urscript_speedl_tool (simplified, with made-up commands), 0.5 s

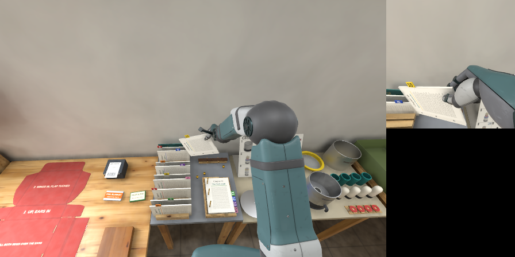R 74 685 634, -40 90 18, 38 -1 92, 1, tips 15 39 124, 21 54 125, 4 55 125. Base. Camera 1028, 0 70 72, 100 0 0

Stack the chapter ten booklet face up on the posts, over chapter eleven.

speedl(in_tool([-0.065, -0.059, -0.049, -0.18, 0.69, 0.66]), a=5)
rq_move(254)
set_thumb([0.000, 0.000, 0.000])
set_index([0.000, 0.000, 0.000])
set_middle([0.000, 0.000, 0.000])
set_base([0.000, 0.000, 0.000])
